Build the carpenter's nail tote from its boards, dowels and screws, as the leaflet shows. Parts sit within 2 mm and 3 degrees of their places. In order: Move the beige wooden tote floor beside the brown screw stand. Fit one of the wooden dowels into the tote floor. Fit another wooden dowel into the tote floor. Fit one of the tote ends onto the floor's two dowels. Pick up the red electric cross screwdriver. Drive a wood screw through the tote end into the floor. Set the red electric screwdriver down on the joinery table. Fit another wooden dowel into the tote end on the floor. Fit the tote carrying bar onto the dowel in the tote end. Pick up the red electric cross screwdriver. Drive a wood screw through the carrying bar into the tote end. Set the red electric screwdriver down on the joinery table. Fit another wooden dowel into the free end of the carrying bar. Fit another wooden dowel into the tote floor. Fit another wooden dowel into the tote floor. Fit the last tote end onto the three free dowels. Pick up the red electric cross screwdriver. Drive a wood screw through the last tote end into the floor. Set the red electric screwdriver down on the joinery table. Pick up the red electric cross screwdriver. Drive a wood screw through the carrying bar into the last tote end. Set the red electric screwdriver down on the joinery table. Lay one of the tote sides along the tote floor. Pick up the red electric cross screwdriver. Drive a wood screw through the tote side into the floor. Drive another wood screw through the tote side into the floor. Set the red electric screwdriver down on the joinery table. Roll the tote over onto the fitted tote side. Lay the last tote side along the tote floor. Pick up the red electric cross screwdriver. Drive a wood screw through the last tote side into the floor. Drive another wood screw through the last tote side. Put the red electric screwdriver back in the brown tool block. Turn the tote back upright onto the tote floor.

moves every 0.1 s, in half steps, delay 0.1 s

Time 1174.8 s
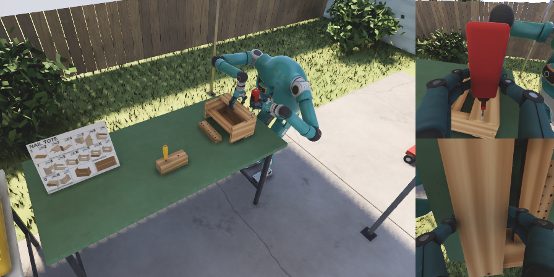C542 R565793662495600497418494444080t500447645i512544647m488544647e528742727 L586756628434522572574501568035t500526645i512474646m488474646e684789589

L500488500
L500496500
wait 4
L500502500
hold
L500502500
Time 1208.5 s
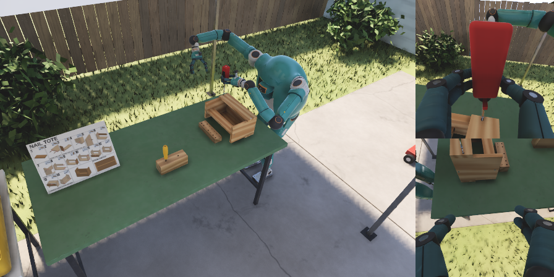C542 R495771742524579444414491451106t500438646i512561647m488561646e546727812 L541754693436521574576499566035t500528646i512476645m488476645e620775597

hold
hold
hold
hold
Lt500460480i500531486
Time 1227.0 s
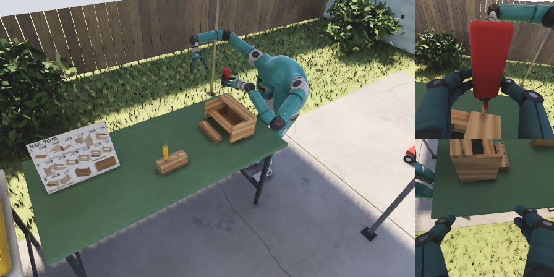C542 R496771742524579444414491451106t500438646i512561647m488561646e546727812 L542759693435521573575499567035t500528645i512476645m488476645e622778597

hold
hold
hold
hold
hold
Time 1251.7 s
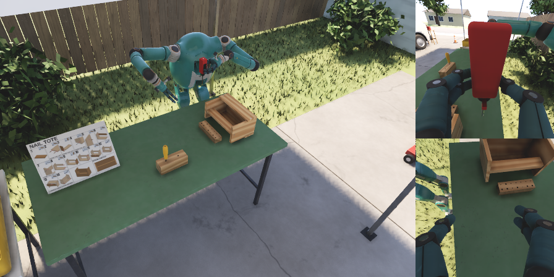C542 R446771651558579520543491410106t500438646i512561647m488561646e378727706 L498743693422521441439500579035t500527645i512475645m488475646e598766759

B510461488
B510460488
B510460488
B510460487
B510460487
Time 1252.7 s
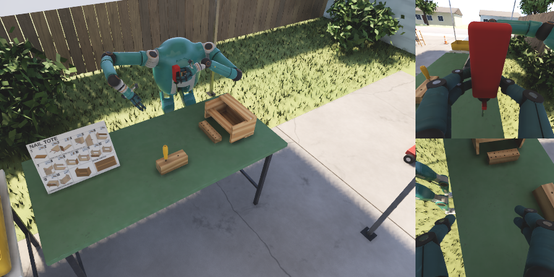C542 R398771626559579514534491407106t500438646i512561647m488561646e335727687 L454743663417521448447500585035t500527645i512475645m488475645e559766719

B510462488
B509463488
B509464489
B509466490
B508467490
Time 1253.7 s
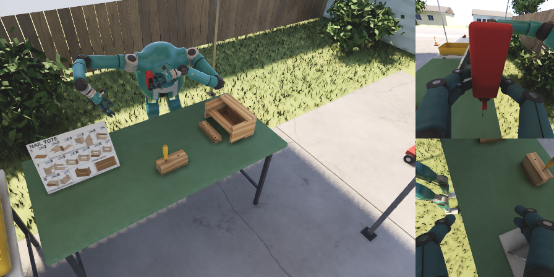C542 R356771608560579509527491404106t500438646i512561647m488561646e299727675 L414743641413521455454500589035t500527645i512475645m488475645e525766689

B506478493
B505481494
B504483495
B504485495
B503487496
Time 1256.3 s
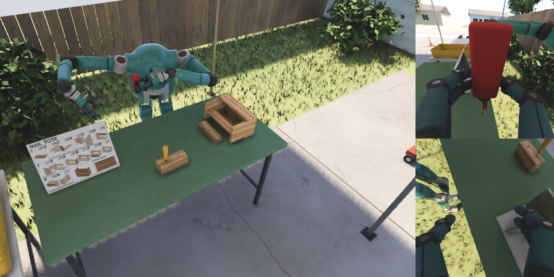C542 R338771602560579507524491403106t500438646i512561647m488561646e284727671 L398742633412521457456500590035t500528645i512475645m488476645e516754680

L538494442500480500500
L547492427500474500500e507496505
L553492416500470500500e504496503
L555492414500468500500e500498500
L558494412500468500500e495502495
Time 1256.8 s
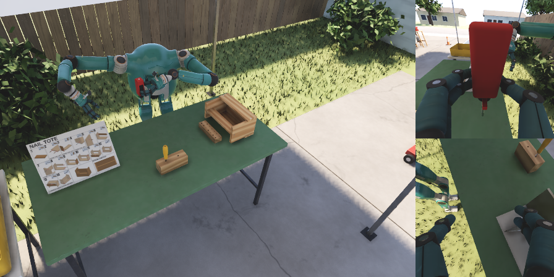C542 R338771602560579507524491403106t500438646i512561647m488561646e284727671 L410741614424521439438499578035t500528645i512475645m488476645e517753681

L557494414500468500500e491502492
L557496414500468500500e489504492
L557498418498468500500e486506489
L556506424500466500500e484514489
L553512430500464500500e478518486
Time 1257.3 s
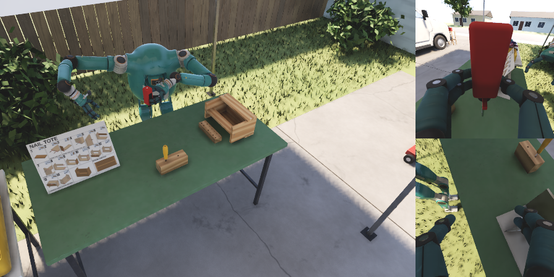C542 R338771602560579507524491403106t500438646i512561647m488561646e284727671 L426741591445521419417500557035t500528645i512476645m488476645e514755679

L552512434498464500500e476518486
L551520438500462500500e472520483
L551522438500462500500e470520483
L553524440500462500500e468518484
L552530446500462500500e468520484
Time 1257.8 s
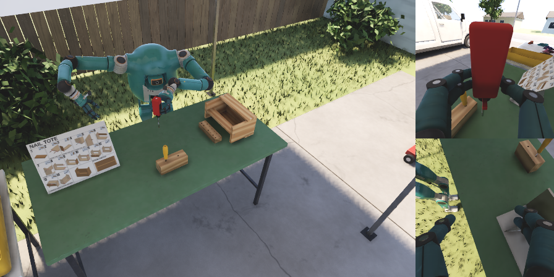C542 R338771602560579507524491403106t500438646i512561647m488561646e284727671 L442746573475521406403500525035t500528645i512476645m488476645e507760675

L549534454500464500500e466522486
L545542461500464500500e464524486
L542538467498462500500e462520487
L541550473500462498500e456530486
L541548475500462500500e449540489
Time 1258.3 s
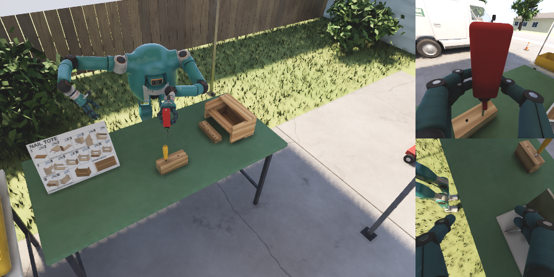C542 R338771602560579507524491403106t500438646i512561647m488561646e284727671 L455756561509521403400500491035t500528645i512476645m488476645e497766671

L541552475500462500500e443542490
L539550476500464500500e436540493
L531552483500472500500e440542498
L520552489500480500500e455534502
L511548494
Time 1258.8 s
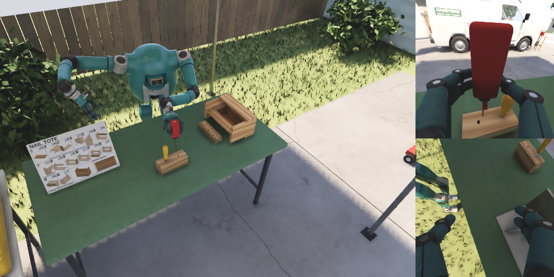C542 R338771602560579507524491403106t500438646i512561647m488561646e284727671 L466771556538522410408500461035t500528645i512476645m488476645e482777670

L502536498
L500522500e491518507
Le491510503
hold
hold
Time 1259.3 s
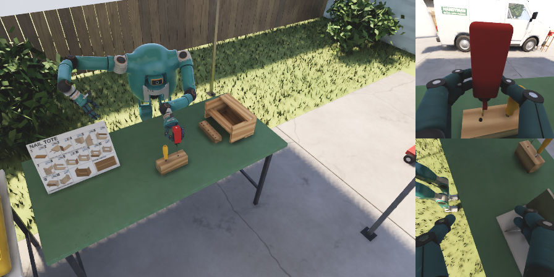C542 R338771602560579507524491403106t500438646i512561647m488561646e284727671 L467778555540522411409500459035t500528645i512476645m488476645e480780671

hold
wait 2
L500496502
hold
L500498500500498500500
L500498500
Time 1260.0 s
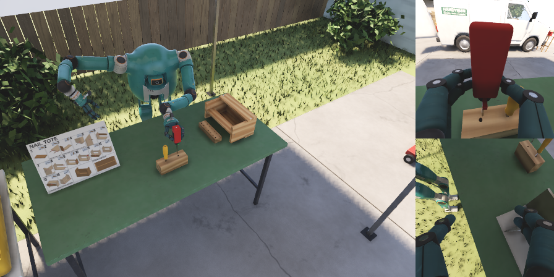C542 R338771602560579507524491403106t500438646i512561647m488561646e284727671 L467777555540522411409500459035t500528645i512476645m488476645e480780670

hold
L501504504
L503514507498500500500
L505520507e500524512
L505516505e494524511
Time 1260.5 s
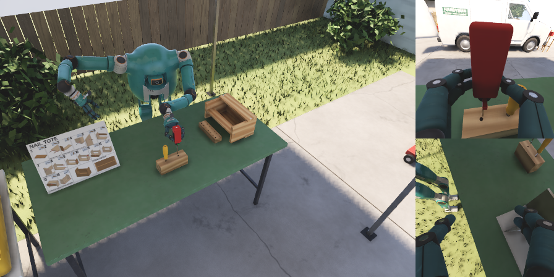C542 R338771602560579507524491403106t500438646i512561647m488561646e284727671 L468779556541521411409500458035t500528645i512476645m488476645e480783672

L502514500e493516507
L500512498
L500512500
L500508500
L500506500
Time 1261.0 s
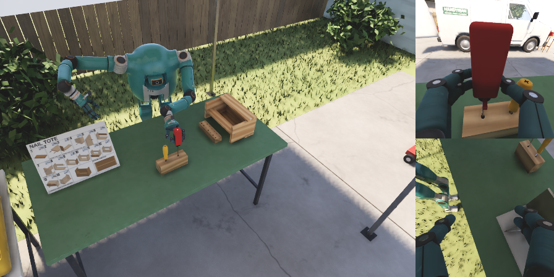C542 R338771602560579507524491403106t500438646i512561647m488561646e284727671 L468783556541521411409500458035t500528645i512476645m488476645e479786673

hold
hold
L500500502
hold
L500506500
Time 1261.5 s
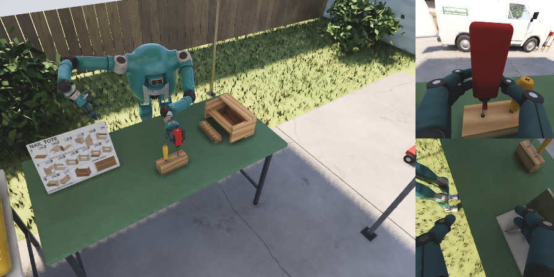C542 R338771602560579507524491403106t500438646i512561647m488561646e284727671 L468784556541521411409500458035t500528645i512476645m488476645e479786673

L500518500
L500532500e488522510
L500544500e484528513
L502558500e488524512
L504566499t500458477i500530489m500530488e490524512
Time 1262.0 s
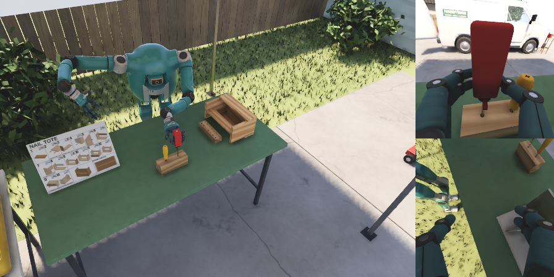C542 R338772602560579507524491403106t500438646i512561647m488561646e284727671 L468793557541522411409500458035t500528646i512476645m488476645e476791675

L500518498e486514508
L499518504e486514508
L500514502i500532487m500532487e491508507
L500512498
L500510500
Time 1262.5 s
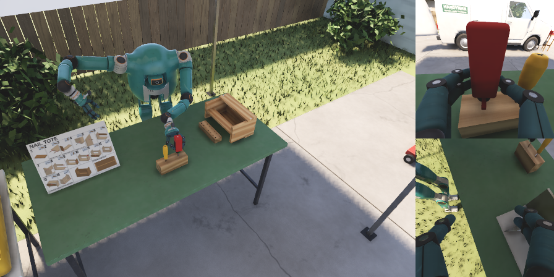C542 R338771602560579507524491403106t500438646i512561647m488561646e284727671 L468798556541521411409499458035t500526645i512474646m488474646e473793676

Lt500460479i500533486m500533486
hold
hold
Lt500478492i500518495m500518495
L502498500t500500499i500501500m500501500
Lt500501500i500499500m500499500
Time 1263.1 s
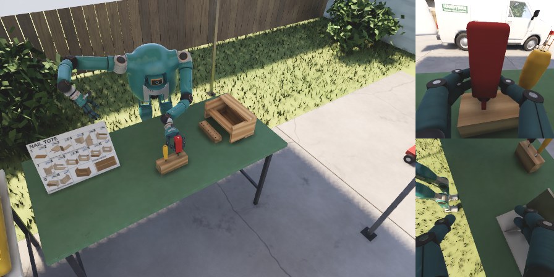C542 R338771602560579507524491403106t500438646i512561647m488561646e284727671 L468798556541521411409500458036t500527645i512474646m488474646e473793677

Lt500502500i500497500m500497500
Lt500502500i500496500m500496500
Lt500507500i500492500m500492500
L500502500t500515500i500486500m500486500
Lt500513500
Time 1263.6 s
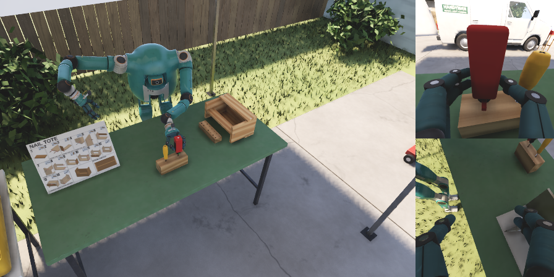C542 R338771602560579507524491403106t500438646i512561647m488561646e284727671 L468798556541521411409500458049t500533645i512468646m488468646e473793677

Lt500508500
hold
hold
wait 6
L500502500
hold
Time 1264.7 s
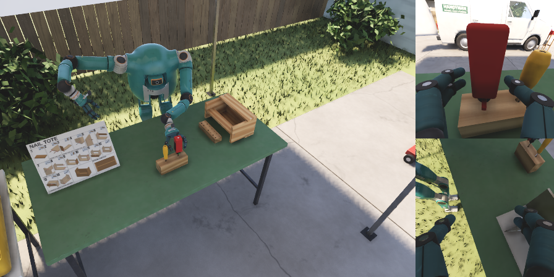C542 R338771602560579507524491403106t500438646i512561647m488561646e284727671 L468798556541521411409500458069t500544645i512457646m488458646e473793677

hold
hold
L493496517
L484490536
L477486549
L476482557
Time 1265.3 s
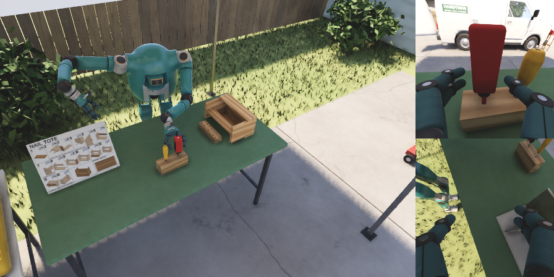C542 R338771602560579507524491403106t500438646i512561647m488561646e284727671 L466797561541521411409500459069t500544645i512457646m488458646e474798680

L476470555e511524520
L480454545
L487434530
L493422517
L494414509e500470476
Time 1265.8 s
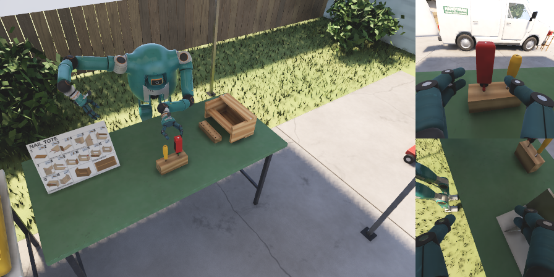C542 R338771602560579507524491403106t500438646i512561647m488561646e284727671 L461785573541521411409500459069t500544645i512457646m488458646e476800682

L495418505e502466474
L497434504e499470480
L499454504
L500474502
hold
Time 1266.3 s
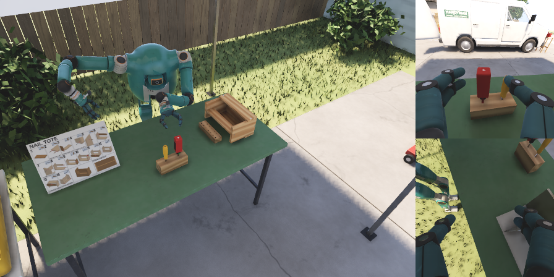C542 R338771602560579507524491403106t500438646i512561647m488561646e284727671 L460767574541521411409500458069t500544645i512457646m488458646e475793677

hold
hold
L500484502
L497462504
L497436506
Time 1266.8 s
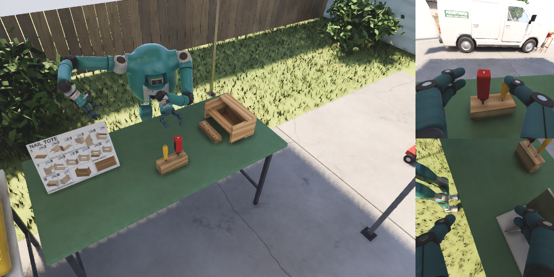C542 R338771602560579507524491403106t500438646i512561647m488561646e284727671 L460764575541521411409500458069t500544645i512457646m488458646e475792676

L497420508e498456473
L498406510e499446469
L498400510e493440470
L496398510e489436472
L496398510e488434474
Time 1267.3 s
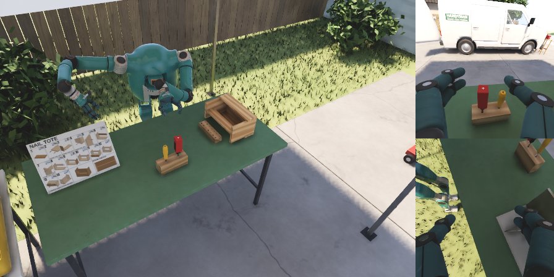C542 R338771602560579507524491403106t500438646i512561647m488561646e284727671 L459741577541521411409500458069t500544645i512457646m488458646e473777668

L496406510e490436478
L498412510
L499434506
L499456504
L498478502
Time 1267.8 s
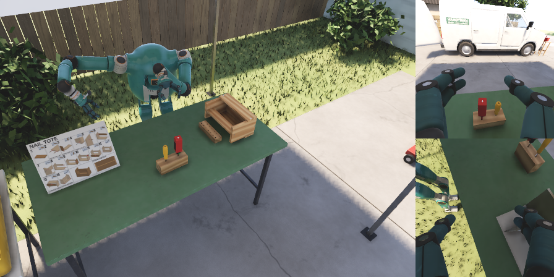C542 R338771602560579507524491403106t500438646i512561647m488561646e284727671 L459719579541521411409500458069t500544645i512457646m488458646e470763664

hold
L500500500
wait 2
B500501500
B499504501
B498506502
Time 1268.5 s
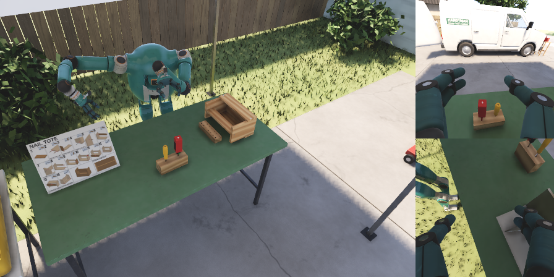C542 R338771602561579507524491403106t500438646i512561647m488561646e285727671 L459717579541521411409500458069t500544645i512457646m488458646e471762664

B497509503
B497512503
B496514504
B495516505
B494518506
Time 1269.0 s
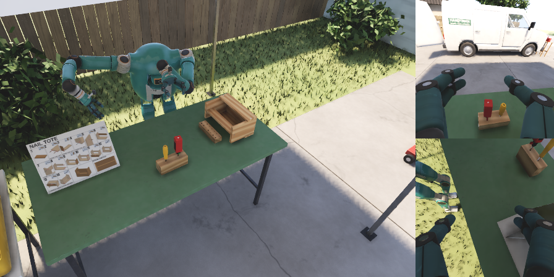C542 R346771605560579508525491404106t500438646i512561647m488561646e292727673 L467717584542521412410500457069t500544645i512457646m488458646e477762669

B494521506
B493523507
B493525508
B492527508
B491529508
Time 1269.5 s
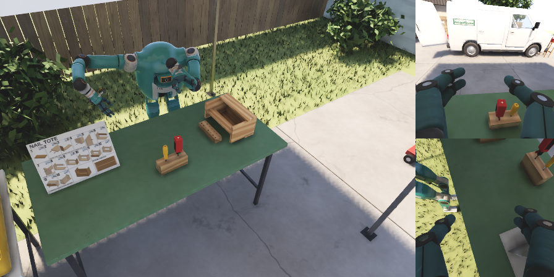C542 R361771611560579510528491404106t500438646i512561647m488561646e305727677 L482717593544521413411500454069t500544645i512457646m488458646e491762678

B491530509
B491532510
B490534510
B489535511
B489536511
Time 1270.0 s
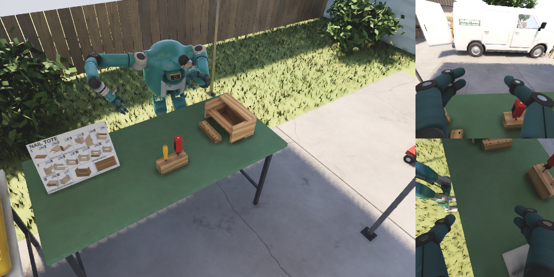C542 R382771620560579512531491405106t500438646i512561647m488561646e323727684 L503717606548521415413500451069t500544645i512457646m488458646e508762691

B489537511
B489538511
B488539512
B488540512
B488540512
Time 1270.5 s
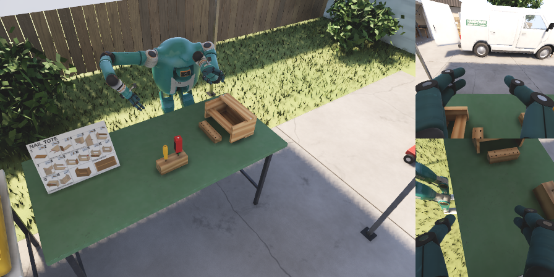C542 R405771631559579515536491407106t500438646i512561647m488561646e343727692 L527717623551521417415499447069t500544645i512457646m488458646e528762708

B488540512
B488540512
B488540512
B488540512
B488539512
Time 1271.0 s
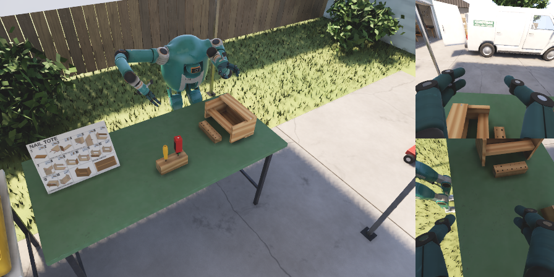C542 R429771644558579517540491409106t500438646i512561647m488561646e365727702 L552717642555521419417499444069t500544645i512457646m488458646e549762727

B488539512
B488538512
B489537511
B489536511
B490535511
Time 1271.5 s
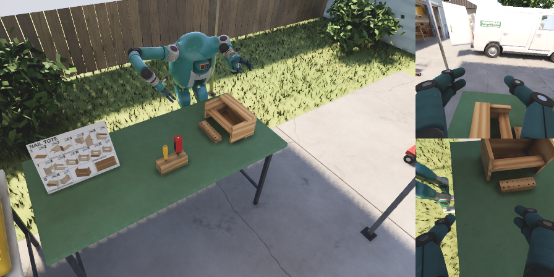C542 R451771657558579520544491410106t500438646i512561647m488561646e384727713 L574717660558521422420499440069t500544645i512457646m488458646e567762745

B490533510
B490532509
B491531509
B492529509
B492526508
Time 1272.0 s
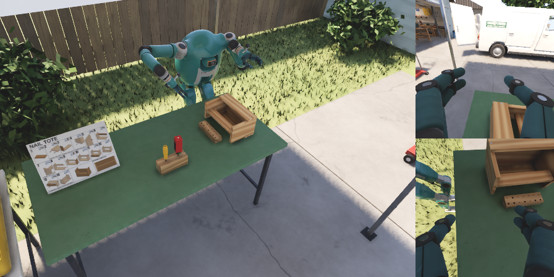C542 R469771669557579522547491412106t500438646i512561647m488561646e400727722 L592717676561521424422499437069t500544645i512457646m488458646e582762761

B492524507
B493523507
B494521507
B495518506
B496516505
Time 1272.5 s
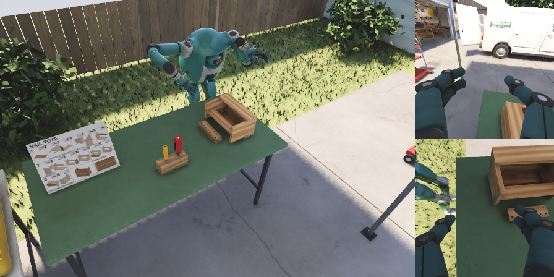C542 R482771678556579523549491413106t500438646i512561647m488561646e411727729 L604717688563521425424499435069t500544645i512457646m488458646e592762772

B496514504
B496511503
B497508502
B498506502
hold
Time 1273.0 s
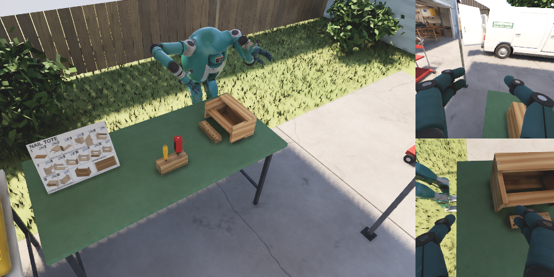C542 R487771682556579524550491414106t500438646i512561647m488561646e416727732 L609717694564521426425499434069t500544645i512457646m488458646e596762777

B500501500
B500502496
B500505492
B500508487
B500510483
